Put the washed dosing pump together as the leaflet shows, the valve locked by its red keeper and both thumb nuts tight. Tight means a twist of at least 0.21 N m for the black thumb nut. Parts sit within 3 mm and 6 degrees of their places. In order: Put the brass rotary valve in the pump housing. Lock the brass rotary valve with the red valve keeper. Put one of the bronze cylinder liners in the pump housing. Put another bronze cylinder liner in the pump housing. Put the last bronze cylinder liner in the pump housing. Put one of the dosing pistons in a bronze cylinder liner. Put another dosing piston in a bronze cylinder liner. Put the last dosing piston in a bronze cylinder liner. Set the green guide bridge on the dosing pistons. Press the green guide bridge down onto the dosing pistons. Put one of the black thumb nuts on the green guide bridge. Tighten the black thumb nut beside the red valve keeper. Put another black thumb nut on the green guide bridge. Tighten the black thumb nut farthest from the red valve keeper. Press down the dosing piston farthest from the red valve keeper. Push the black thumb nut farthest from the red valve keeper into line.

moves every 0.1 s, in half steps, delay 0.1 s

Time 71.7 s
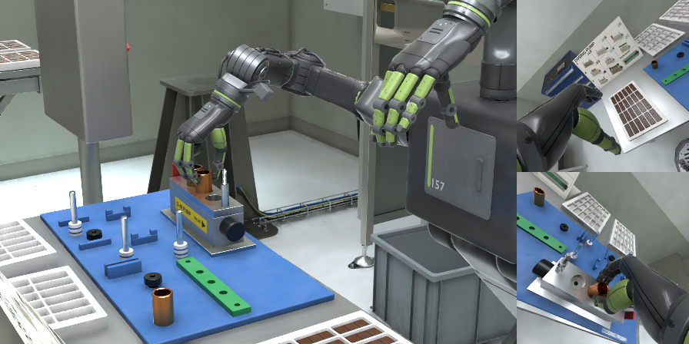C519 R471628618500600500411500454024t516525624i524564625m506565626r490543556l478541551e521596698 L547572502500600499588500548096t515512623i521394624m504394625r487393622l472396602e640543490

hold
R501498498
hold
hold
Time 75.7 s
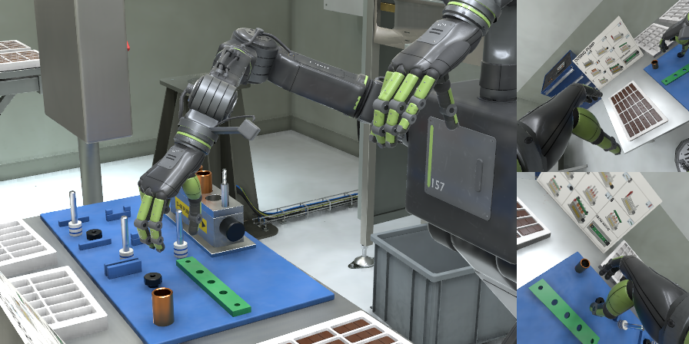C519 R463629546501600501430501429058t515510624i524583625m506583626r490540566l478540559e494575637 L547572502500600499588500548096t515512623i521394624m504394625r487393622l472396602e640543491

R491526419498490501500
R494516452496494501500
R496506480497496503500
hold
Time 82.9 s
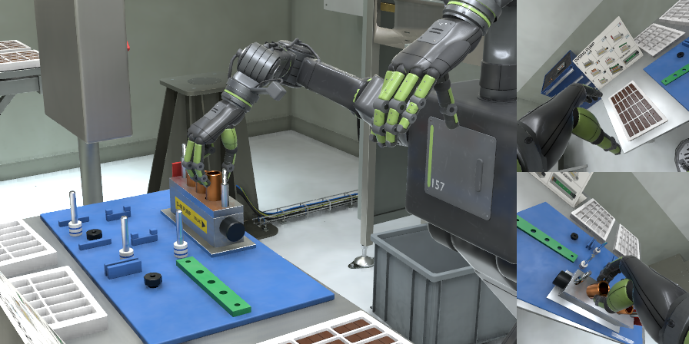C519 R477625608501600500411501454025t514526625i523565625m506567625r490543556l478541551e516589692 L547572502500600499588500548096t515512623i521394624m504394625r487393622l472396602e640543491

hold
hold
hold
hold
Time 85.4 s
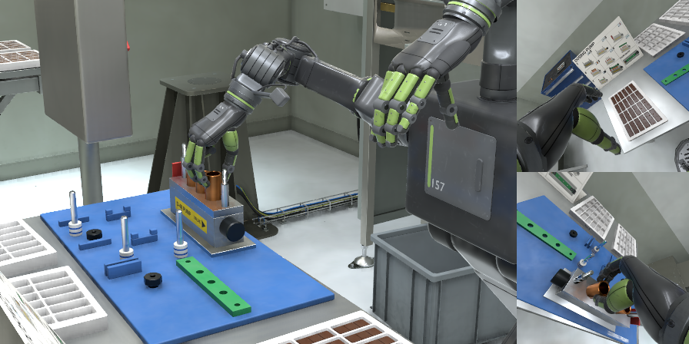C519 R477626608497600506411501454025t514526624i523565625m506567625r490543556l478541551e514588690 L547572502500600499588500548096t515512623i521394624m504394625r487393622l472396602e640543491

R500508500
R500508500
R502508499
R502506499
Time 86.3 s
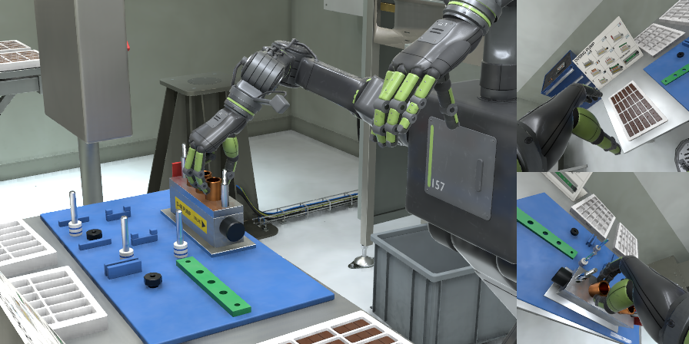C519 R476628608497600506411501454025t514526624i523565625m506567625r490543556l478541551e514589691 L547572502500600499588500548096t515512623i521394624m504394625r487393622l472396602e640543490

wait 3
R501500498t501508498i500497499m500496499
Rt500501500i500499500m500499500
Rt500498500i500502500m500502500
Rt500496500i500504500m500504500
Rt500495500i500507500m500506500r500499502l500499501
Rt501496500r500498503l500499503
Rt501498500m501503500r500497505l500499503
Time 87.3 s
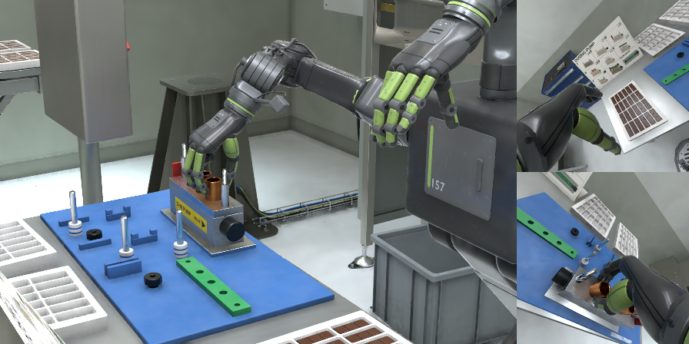C519 R476629608497600506411501454033t514522624i524569625m506570625r490543557l478541551e514589691 L547572502500600499588500548096t515512623i521394624m504394625r487393622l472396602e640543491

Rr500499506l501499505
Rr500499505
Rr500500504l500500503
R502494499l500500502
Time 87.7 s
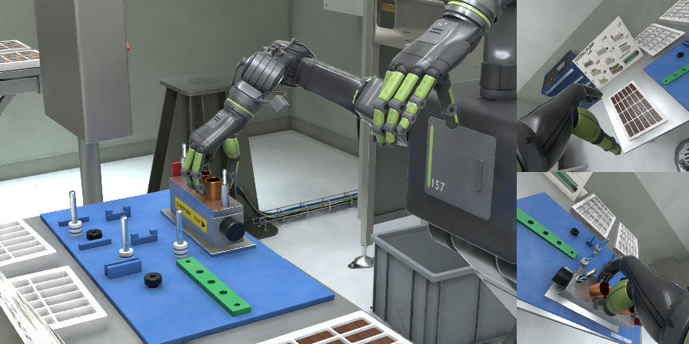C519 R476629608497600506411501454038t515520624i524573625m506573625r490540563l479540556e514589691 L547572502500600499588500548096t515512623i521394624m504394625r487393622l472396602e640543491

R502490499r500500502l500500502
R500476500
R499456496
R488450479500498500500
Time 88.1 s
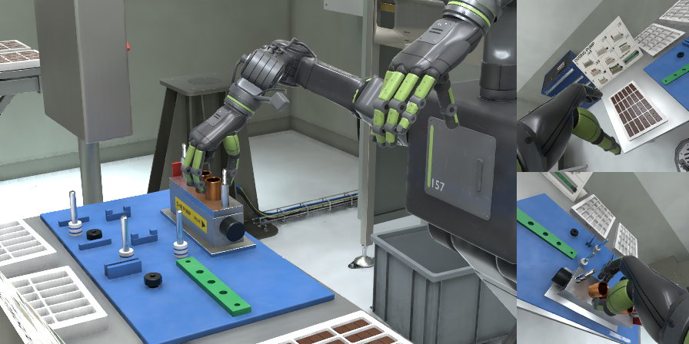C519 R476626608497600506411501454038t515520624i524573625m506573625r490540566l478540559e514588690 L547572502500600499588500548096t515512623i521394624m504394625r487393622l472396602e640543491

R466464447498496499500l500499501
R449490423493496496500
R443522419493498496500e459478437
R452536433493498498500e468486447
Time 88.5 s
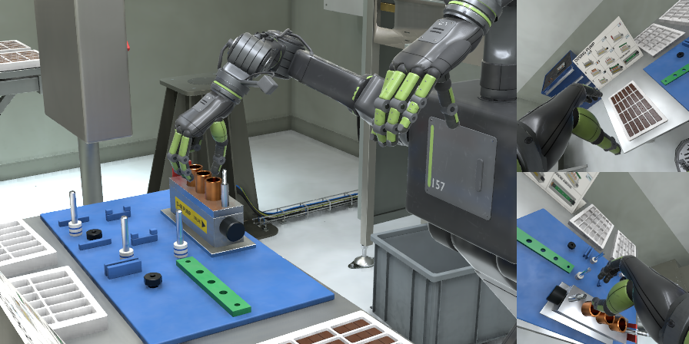C519 R470619598499600504412501452038t515520624i524573625m506573625r490540566l478539560e508582682 L547572502500600499588500548096t515512623i521394624m504394625r487393622l472396602e640543491

R468530455
R485516477496500501500
hold
hold
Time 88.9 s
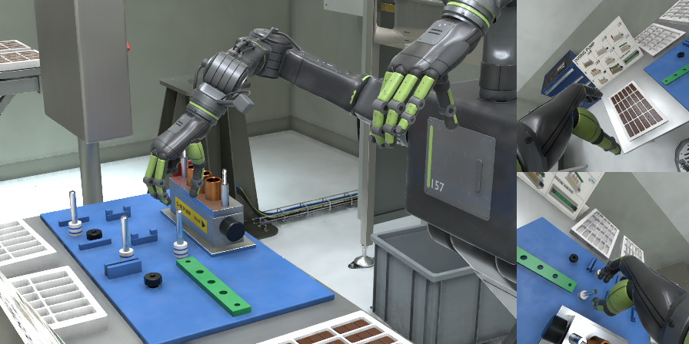C519 R462626587500600501412501452038t515520624i524573625m506573625r490540566l478539560e503580673 L547572502500600499588500548096t515512623i521394624m504394625r487393622l472396602e640543491

hold
R502498499
hold
hold
R503510503t500505500i500496500m500495500
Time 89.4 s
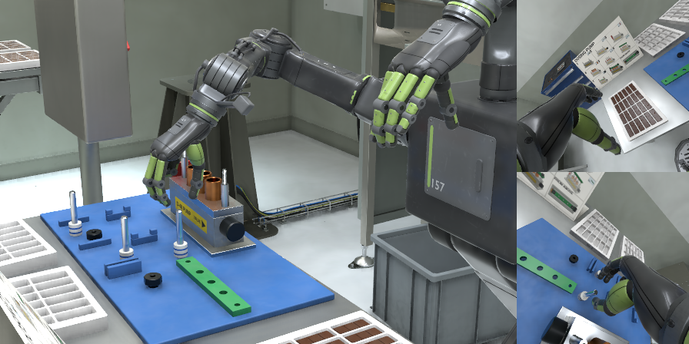C519 R462626587500600500412500452038t515520624i524573625m506573625r490540566l478539560e503580673 L547572502500600499588500548096t515512623i521394624m504394625r487393622l472396602e640543491

R504522505
R502528506i500496500m500495500
R501530504t500504500i500496500m500495500
R501526502t500504500i500496500m500495500
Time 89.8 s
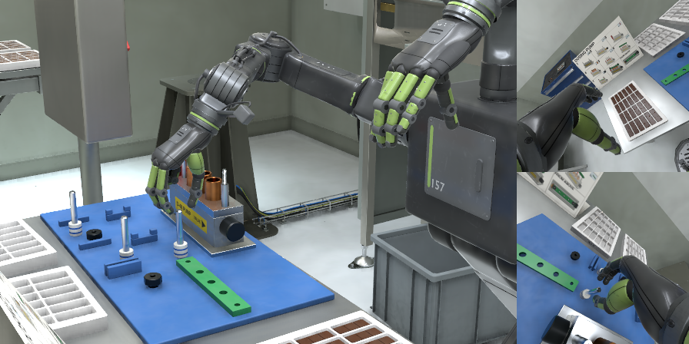C519 R462631588500600500412500452029t515525624i524569625m506568625r490540566l478539560e503582674 L547572502500600499588500548096t515512623i521394624m504394625r487393622l472396602e640543491

R502520499t500504500i500496500m500495500
R502510499t500504500i500496500m500495500
Rt500504500i500496500m500495500
Rt500504500i500496500m500495500
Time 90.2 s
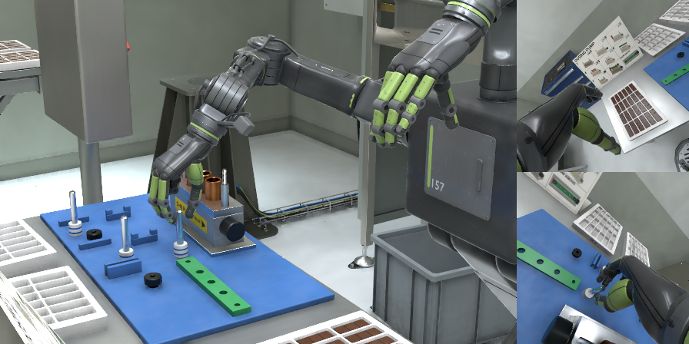C519 R462635588500600500412500452019t515529624i524564625m506562625r490540566l478539560e502584674 L547572502500600499588500548096t515512623i521394624m504394625r487393622l472396602e640543491

Rt500504500i500495500m500495500
Rt500504500i500495500m500495500
Rt500504500i500495500m500495500
Rt500504500i500495500m500497500
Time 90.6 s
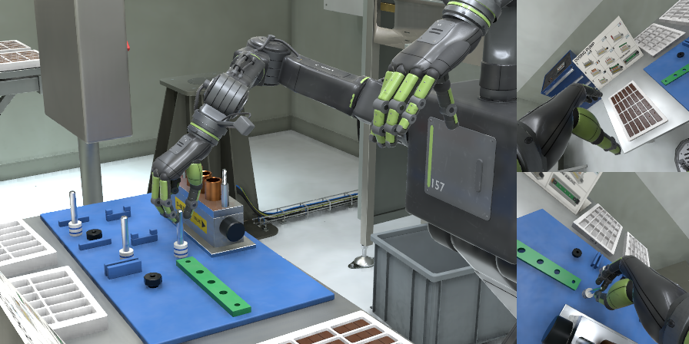C519 R462635588500600501412500452009t515534624i524558625m507557626r490540566l478539560e502584674 L547572502500600499588500548096t515512623i521394624m504394625r487393622l472396602e640543491

Rt500499500i500495500m500500499
Ri500495500
Rt500505499i500499500m500496499
Rt500511497i499498498m499494498r500500498l501501498
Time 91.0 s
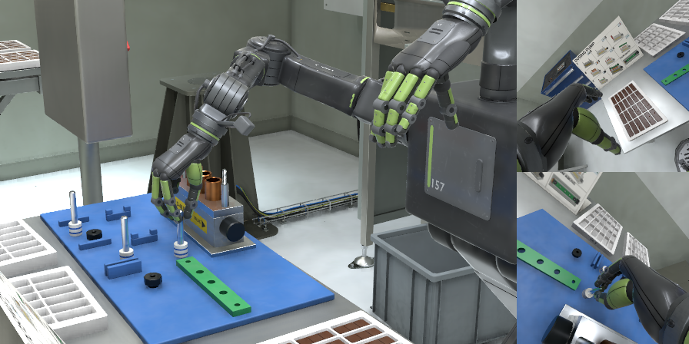C519 R462635588500600501412500452007t515533625i524553626m507557625r490540566l478539560e502584674 L547572502500600499588500548096t515512623i521394624m504394625r487393622l472396602e640543491

Rt501514496i499497498m499492497r500500497
Rt500510497i499497498m499493497l501501497
Rr500500497l501500497
Ri499498499r500500497
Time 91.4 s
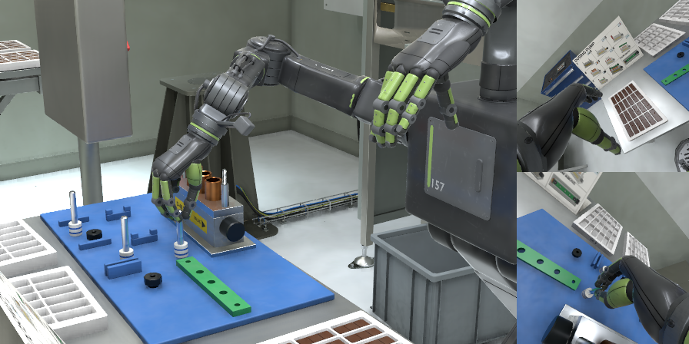C519 R462635588500600501412500452003t516536624i524552624m506555626r490540563l479540557e502584674 L547572502500600499588500548096t515512623i521394624m504394625r487393622l472396602e640543491

Rr500500497l500500498
R502494501r500500497l500500498
R502476501
R504452507r500501497l500501498
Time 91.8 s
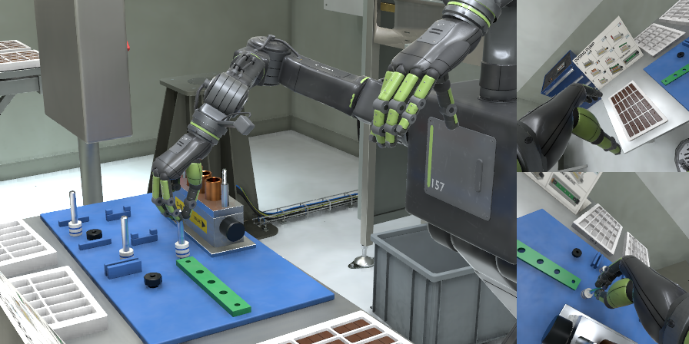C519 R462634589500600501412500452003t516536624i523553624m506555626r490540560l479540554e502584674 L547572502500600499588500548096t515512623i521394624m504394625r487393622l472396602e640543491

R504428530
R506412559e534488544
R508408573t499511497m500492496r499501498l500501498
R511410576499502498500t499512496i499497499m500491496
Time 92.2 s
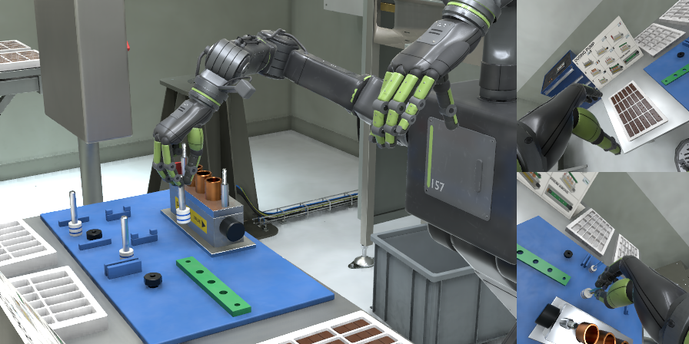C519 R463618597500600500412500452003t516536624i523553624m506555626r490541558l479541553e507581679 L547572502500600499588500548096t515512623i521394624m504394625r487393622l472396602e640543491

R511416582
R510424587t499512496m499491495r500502499
R511450597m499490495
R510480601500502500500
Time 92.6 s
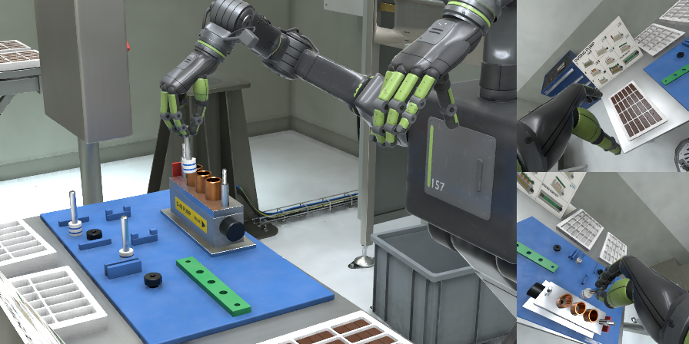C519 R465602615500600499412500452003t516536624i523553625m506555626r490542556l478542551e514583689 L547572502500600499588500548096t515512623i521394624m504394625r487393622l472396602e640543490

R508506571
R505518532
R502514506
hold
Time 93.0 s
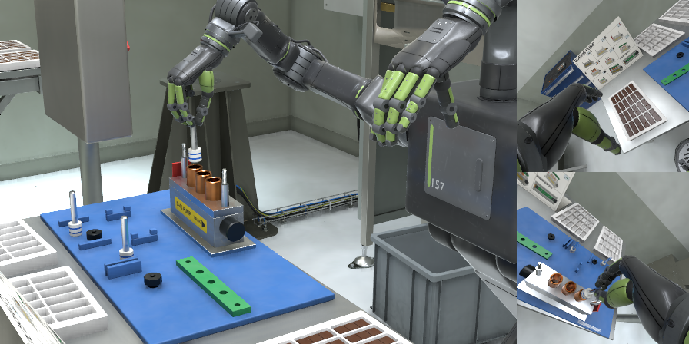C519 R466603628500600499412500453003t516536624i523553625m507555626r490543556l478541551e520592697 L547572503500600499588500548096t515512623i521394624m504394625r487393622l472396602e640543490

hold
hold
hold
hold
R503502497504500505500
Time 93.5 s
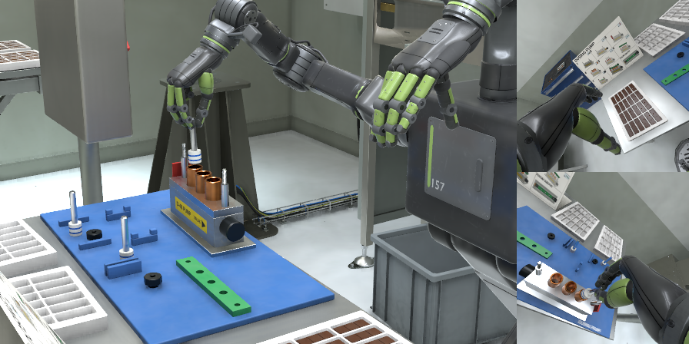C519 R466604628500600499412500453003t516536624i523553625m507555626r490543556l478541551e520592697 L547572502500600499588500548096t515512623i521394624m504394625r487393622l472396602e640543490

R505506494507500509500
R505508494506500507500t498512496i500498500m499490495
R503508497
R502508499
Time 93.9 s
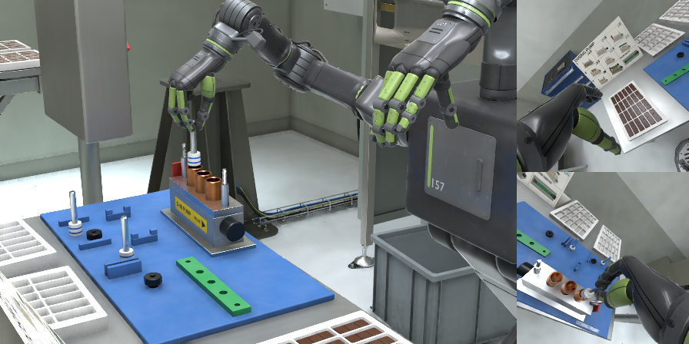C519 R466605628496600503412498453003t516536624i523553625m506555626r490543556l478541551e521592697 L547572502500600499588500548096t515512623i521394624m504394625r487393622l472396602e640543491

R500508500
R500510500
R501510498
R501508498
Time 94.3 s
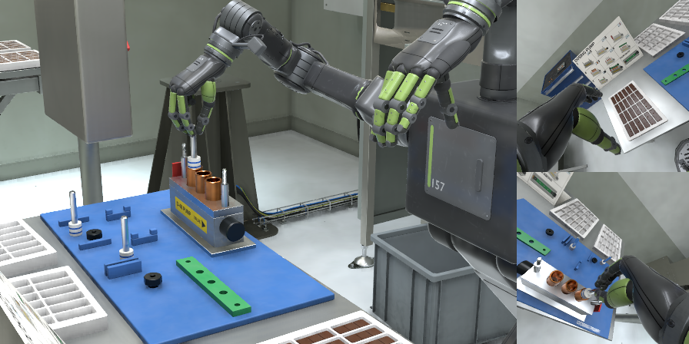C519 R466608628496600503412498453003t516536624i523553625m506555626r490543556l478541551e521593697 L547572502500600499588500548096t515512623i521394624m504394625r487393622l472396602e640543491

R501508498
R502508499
R502508499
R502510499
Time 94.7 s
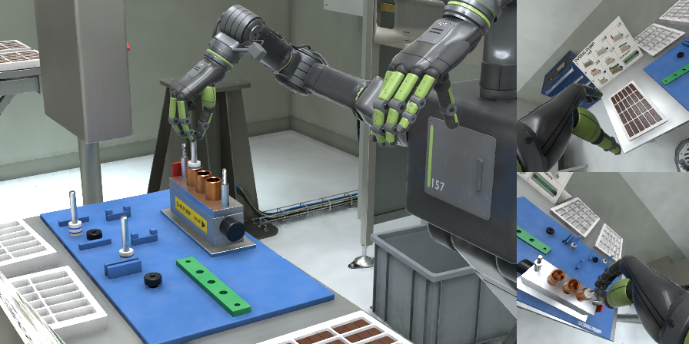C519 R467610628496600503412498453003t516536624i523553625m506555626r490543556l478541551e521594698 L547572502500600499588500548096t515512623i521394624m504394625r487393622l472396602e640543491

R502510499t497512496m499489494
R499508498
R501508498
R501508498
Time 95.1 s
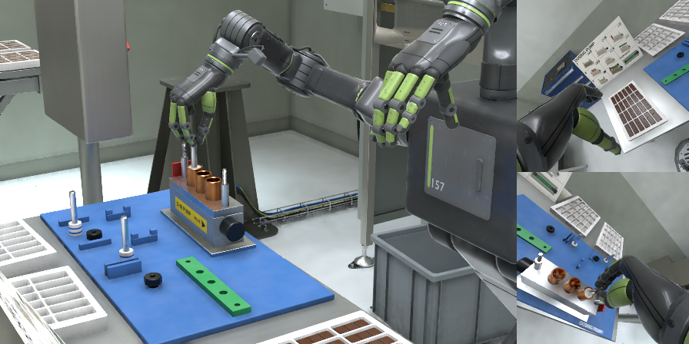C519 R466612628496600503412498453002t515536624i523552625m506555626r490543556l478541551e522595698 L547572502500600499588500548096t515512623i521394624m504394625r487393622l472396602e640543491

R502508499
R502508499
R502510499
R499508498
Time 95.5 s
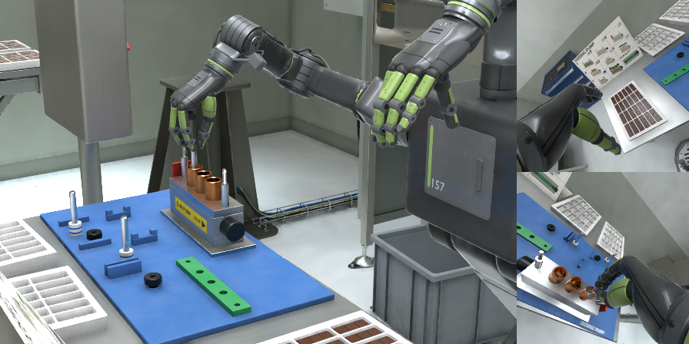C519 R467615628496600503412498453002t515536624i523552625m506555626r490543556l478541551e522596699 L547572502500600499588500548096t515512623i521394624m504394625r487393622l472396602e640543491

R499508498
R501508498
R502510499
R502508499
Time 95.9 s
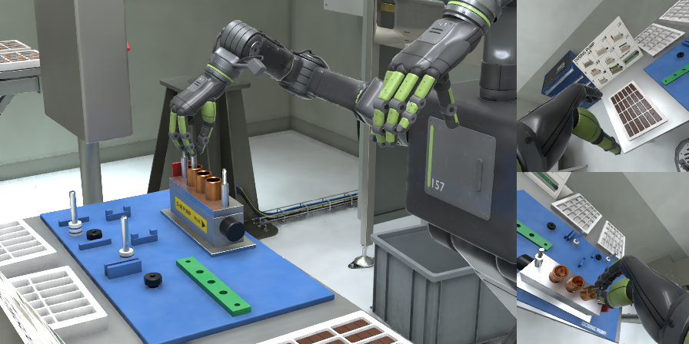C519 R466617628496600503412498453002t515536624i523552625m506555626r490543556l478541551e523597699 L547572502500600499588500548096t515512623i521394624m504394625r487393622l472396602e640543491

R502508499
hold
R501498498
R499498498
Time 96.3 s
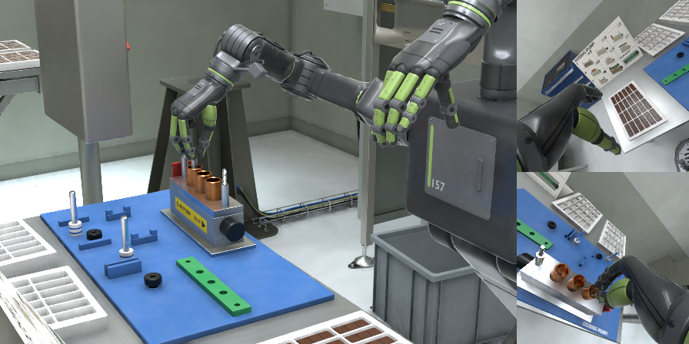C519 R467619628496600503412498453002t515536624i523552625m505555625r490543556l478541551e523598700 L547572502500600499588500548096t515512623i521394624m504394625r487393622l472396602e640543491

hold
hold
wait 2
Rt497511496i500500499
Rt499505499m500495498
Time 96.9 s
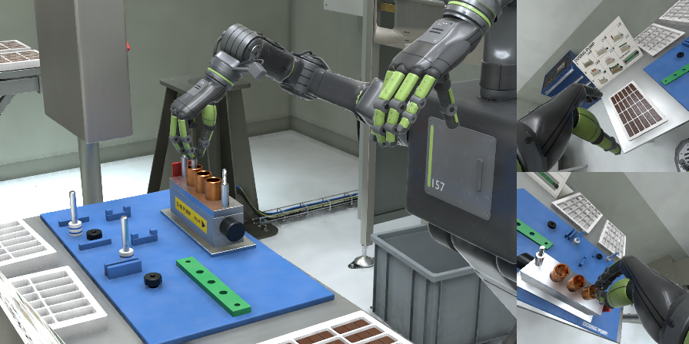C519 R467619628496600503412498453002t515536624i523552625m505555625r490543556l478541551e523598700 L547572502500600499588500548096t515512623i521394624m504394625r487393622l472396602e640543491

Rt500499500i500501500m500501500
Rt500498500i500502501m500502500
Rt500496500i500504501m500504500
Rt500489499i501514500m500512499r500498502l500499501
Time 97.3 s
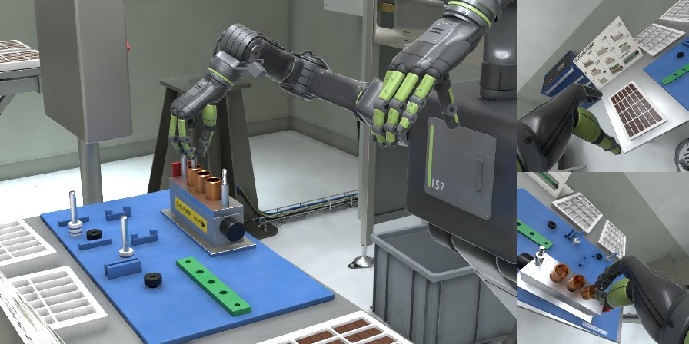C519 R467619628496600503412498453006t515534625i523554625m505557626r490543556l478541551e523598700 L547572502500600499588500548096t515512623i521394624m504394625r487393622l472396602e640543491

Rt500483499i500520500m500519499r500499504l500499503
Rt500488500i500516500m500514500r500498507l501497504
Rt500494500m501507500r500499506l501499506
Rr500500504l500500504
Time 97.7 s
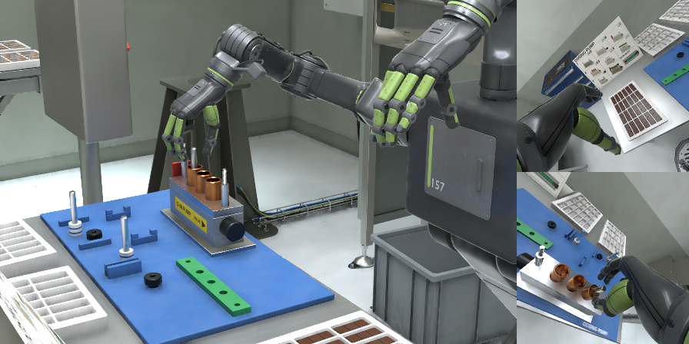C519 R466619628496600503412498453038t515520624i524572625m506574625r490541561l479539554e523598700 L547572502500600499588500548096t515512623i521394624m504394625r487393622l472396602e640543491

Rt500501500r500500502l500500503
Rr500500502l500500502
hold
R501494498r500500502
R501488498r500499501
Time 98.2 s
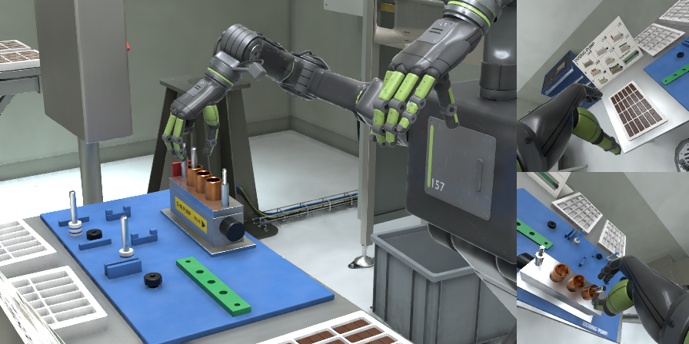C519 R466619628496600503412498453038t515520624i524573625m506574625r490541565l478539559e523598700 L547572502500600499588500548096t515512623i521394624m504394625r487393622l472396602e640543491

R498470494
R494452485
R480460458
R460488426499500498500
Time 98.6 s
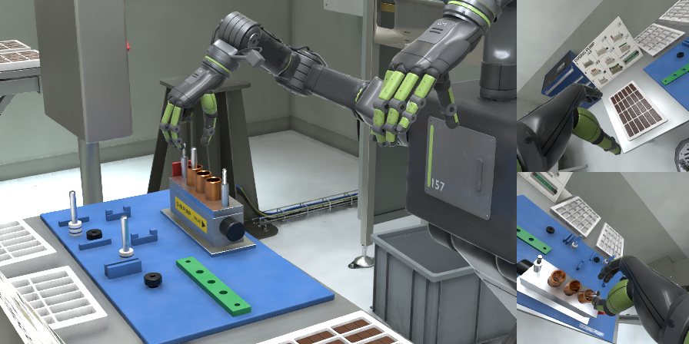C519 R465611625496600503412497453038t515520624i524573625m506574625r490540566l478539559e521595698 L547572502500600499588500548096t515512623i521394624m504394625r487393622l472396602e640543491

R446516405497500497500
R442532400e447460432
R445538401498500499500
R448536405498500499500
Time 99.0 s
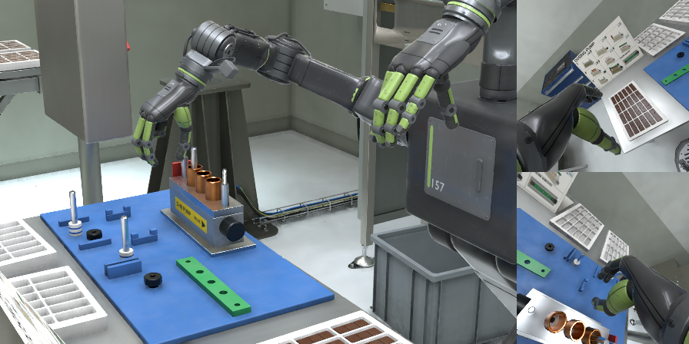C519 R453616606498600502412499453038t515520624i524573625m506574625r490540566l478539559e510585685 L547572502500600499588500548096t515512623i521394624m504394625r487393622l472396602e640543491

R448536405
R445536403498500499500
R456530421e465496423
R473518450496500501500e482494451
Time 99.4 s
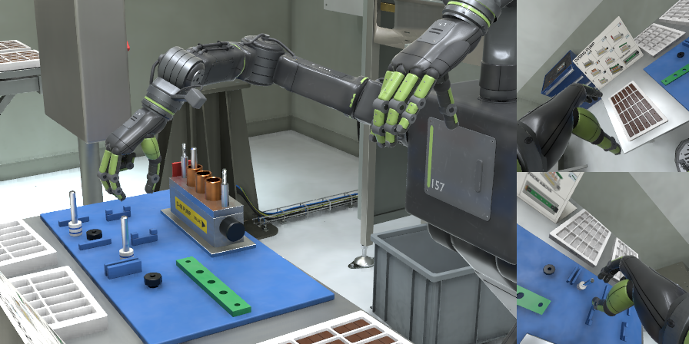C519 R441624585501600501412501453038t515520624i524573625m506574625r490540566l478539559e499582666 L547572502500600499588500548096t515512623i521394624m504394625r487393622l472396602e640543491

R487508477e491498477
hold
R502498499
hold
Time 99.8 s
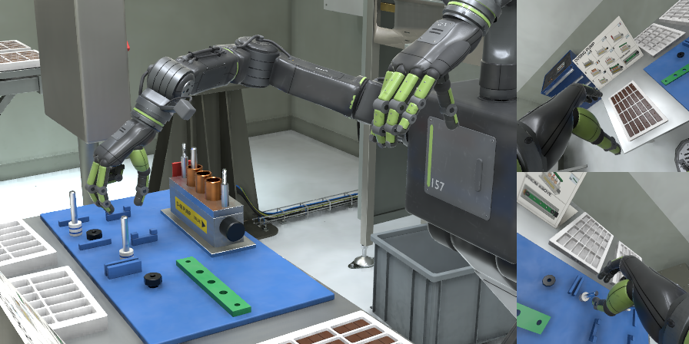C519 R439626581500600500412500453038t515520624i524573625m506574625r490540566l478539559e496581659 L547572502500600499588500548096t515512623i521394624m504394625r487393622l472396602e640543490

hold
hold
hold
hold
R503496503
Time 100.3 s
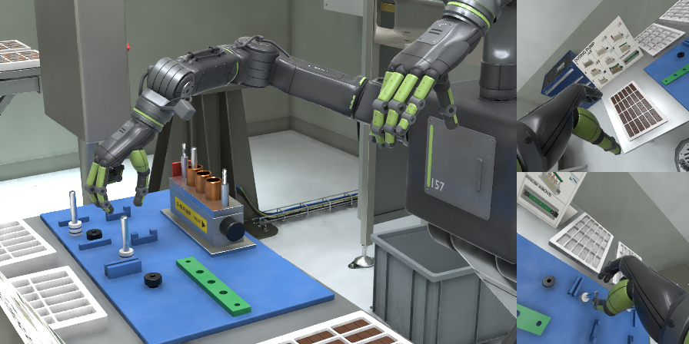C519 R438626580500600500412500453038t515520624i524573625m506574625r490540566l478539559e496581659 L547572502500600499588500548096t515512623i521394624m504394625r487393622l472396602e640543490

R503496503
R503496503
hold
hold
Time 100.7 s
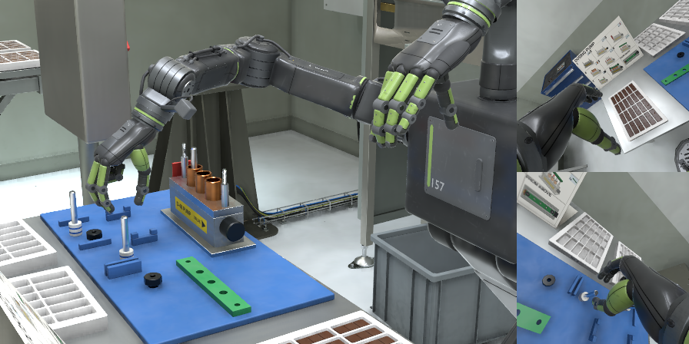C519 R439626581500600500412500453038t515520624i524573625m506574625r490540566l478539559e496581659 L547572502500600499588500548096t515512623i521394624m504394625r487393622l472396602e640543490

R502500501t500501500i500499500m500499500
R501508504t500504500i500495500m500496500
R500520508
R500528508t500504500i500495500m500496500
R502532506t500504500i500495500m500496500
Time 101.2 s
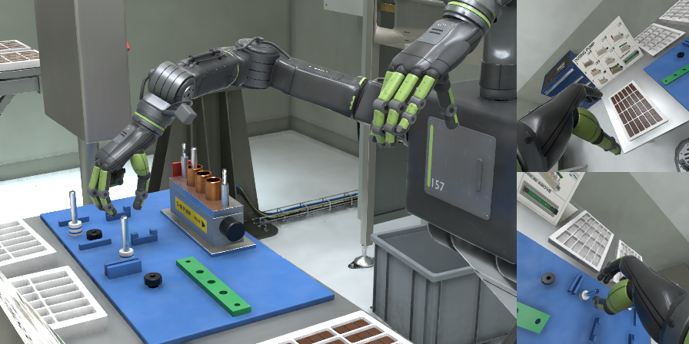C519 R438629582500600500411500453031t515524624i524569625m506570625r490540566l478539559e496582660 L547572502500600499588500548096t515512623i521394624m504394625r487393622l472396602e640543490

R503528503502500499500i500495500m500496500
R502520501t500503500i500495500m500496500
R502510499t500504500i500495500m500496500
R502502499i500495500m500496500
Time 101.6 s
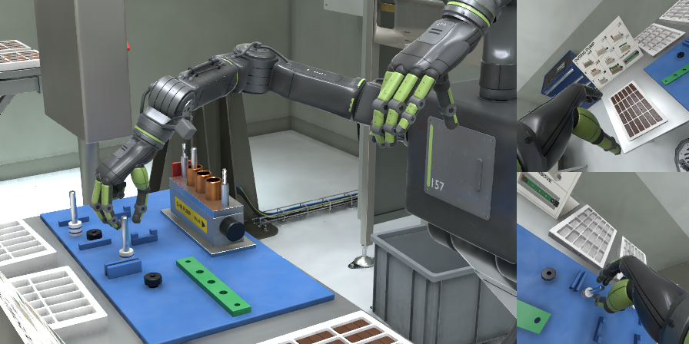C519 R439635582500600501411501453022t515527624i524563625m506566625r490540566l478539559e496585661 L547572502500600499588500548096t515512623i521394624m504394625r487393622l472396602e640543490

Rt500504500i500495500m500496500
Rt500504500i500495500m500496500
Rt500504500i500495500m500496500
Rt500504500i500495500m500496500
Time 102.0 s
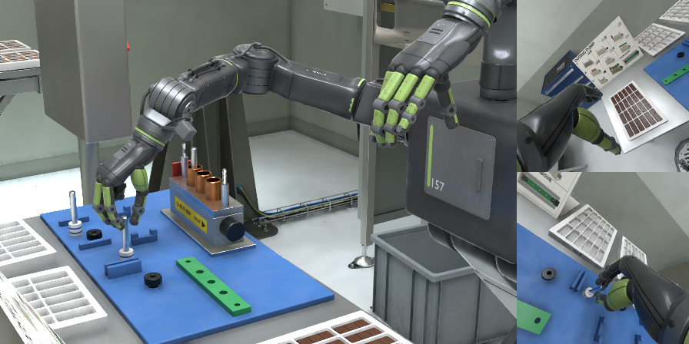C519 R439635582500600501411500453012t515532624i524557626m506561625r490540566l478539559e496585661 L547572502500600499588500548096t515512623i521394624m504394625r487393622l472396602e640543490

Rt500504500i500495500m500496500
Rt499504500i500495500m500495500
Rt499500500m500495500
Rt500504499i499498499m500499499
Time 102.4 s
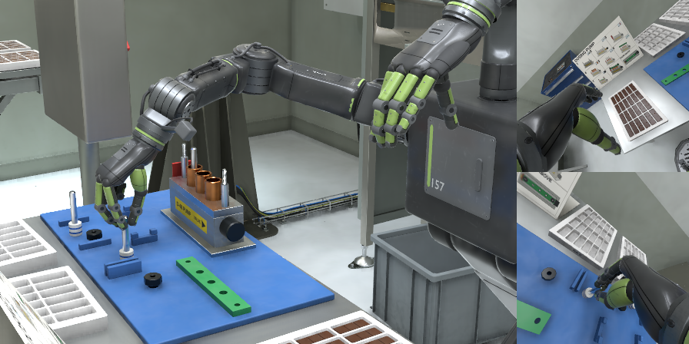C519 R439635582500600500411500453005t515535625i524552626m507557626r490540566l478539559e496585661 L547572502500600499588500548096t515512623i521394624m504394625r487393622l472396602e640543490

Rt501510497i499497498m499497498r500501498l501500498
Rr500500497
Rl501500497
Ri499496499m500495498r500500497
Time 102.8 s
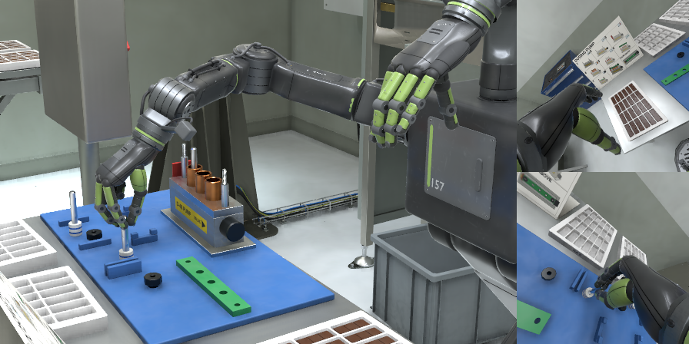C519 R438635582500600501411500453003t515537624i524551625m506557625r490540564l479539557e496585661 L547572502500600499588500548096t515512623i521394624m504394625r487393622l472396602e640543490

Rt501508498r500500497l500500498
Rt500508497m500494497l500500498
Rt500509497i499496498r500500497l500501498
Rt500510497m500493497l500501498
